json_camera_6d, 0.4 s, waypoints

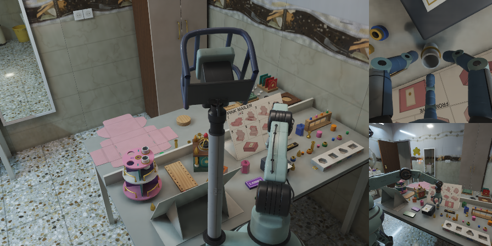R 520 138 1899, 4 83 55, -87 -24 42, 49, tips 0 -32 147, 28 16 147, -28 16 147. Base. Camera 1271, -4 -83 -56
{"arm": {"position": [0.520, 0.138, 1.899], "rotation": [-0.486, 0.496, -0.719, -0.873, -0.241, 0.424], "gripper": 0.049, "thumb": [0.000, -0.032, 0.147], "index": [0.028, 0.016, 0.147], "middle": [-0.028, 0.016, 0.147]}, "base": [0.000, 0.000, 0.000]}

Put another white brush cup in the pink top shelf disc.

{"arm": {"position": [0.521, 0.154, 1.912], "rotation": [-0.485, 0.501, -0.717, -0.874, -0.242, 0.422], "gripper": 0.049, "thumb": [0.000, -0.033, 0.146], "index": [0.028, 0.016, 0.146], "middle": [-0.028, 0.016, 0.147]}, "base": [0.000, 0.000, 0.000]}
